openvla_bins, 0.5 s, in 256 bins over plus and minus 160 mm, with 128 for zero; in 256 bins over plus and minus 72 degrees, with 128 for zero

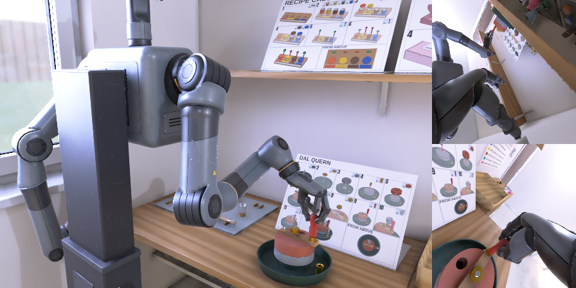R 281 210 1010, 6 99 13, 84 2 -54, 13, tips 16 33 123, 25 62 125, 6 62 124, -14 43 57. L -374 221 1260, 33 -52 79, -89 12 45, 96, tips 17 13 122, 29 -106 123, 6 -107 125, -18 -107 121. Base. Camera 614, 0 -97 -23

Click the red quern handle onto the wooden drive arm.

128 131 129 128 128 128 1 128 128 128 128 128 128 128 128 128 128 128 128 128 128 128 128 128 128 255 128 128 128 128 128 128 128 128 128 128 128 128 128 128 128
